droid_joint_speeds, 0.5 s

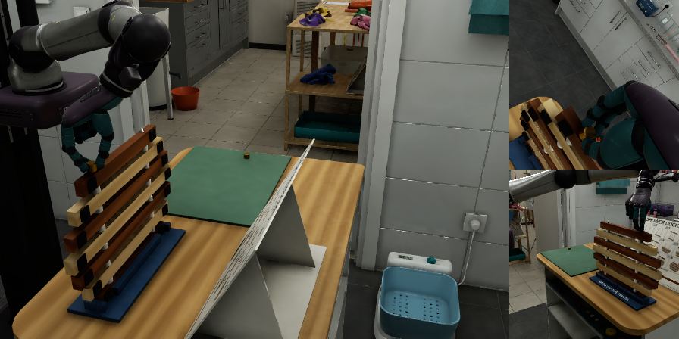R joints 17 73 -78 37 33 101 94, 500 -441 298, 0 -1 -100, -89 -46 0, 8, tips 14 34 124, 24 59 126, 6 54 125, -10 43 56, -22 41 51. Torso joints 753. Base. Camera 1010 -1160 689, -26 86 -44, 96 28 0

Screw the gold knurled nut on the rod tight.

[0.00, 0.00, 0.00, 0.00, 0.00, 0.00, 0.01, 1.00, 0.000, -0.012, 0.003, 0.001, 0.004, 0.001, 0.001, 0.004, 0.002, 0.000, 0.000, 0.000, 0.000, 0.000, 0.000, 0.000, 0.000, 0.000, 0.000]
